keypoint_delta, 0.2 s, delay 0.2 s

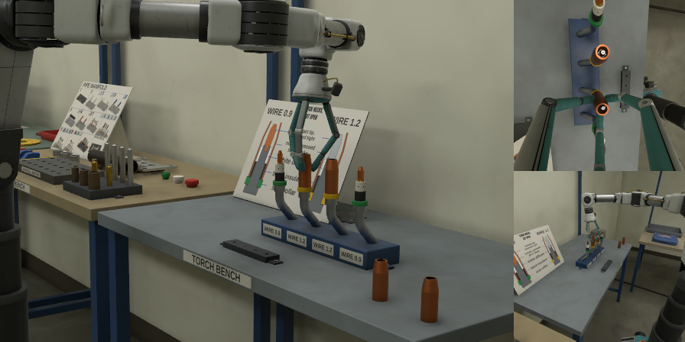R 109 302 1844, -9 99 -15, -99 -10 -9, 21, tips 0 -16 198, 16 9 199, -14 9 198. Base. Camera 482, 0 17 99, 100 -1 0

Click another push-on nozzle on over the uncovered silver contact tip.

R500498500508500501492499499t500528489i462478480m537479481
